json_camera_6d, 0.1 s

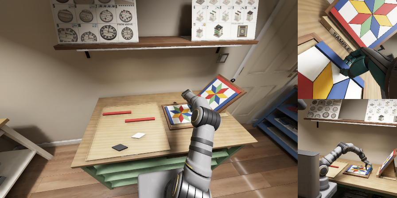R 375 101 831, 0 78 63, 99 -7 8, 17, tips 13 24 104, 20 54 105, 5 54 105. Base. Camera 644, 0 -77 -64
{"arm": {"position": [0.375, 0.101, 0.831], "rotation": [-0.108, -0.627, 0.771, 0.994, -0.067, 0.084], "gripper": 0.017, "thumb": [0.013, 0.024, 0.104], "index": [0.020, 0.054, 0.105], "middle": [0.005, 0.054, 0.105]}, "base": [0.000, 0.000, 0.000]}

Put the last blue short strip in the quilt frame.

{"arm": {"position": [0.372, 0.102, 0.832], "rotation": [-0.109, -0.627, 0.771, 0.994, -0.067, 0.085], "gripper": 0.003, "thumb": [0.013, 0.032, 0.102], "index": [0.019, 0.049, 0.104], "middle": [0.005, 0.051, 0.103]}, "base": [0.000, 0.000, 0.000]}
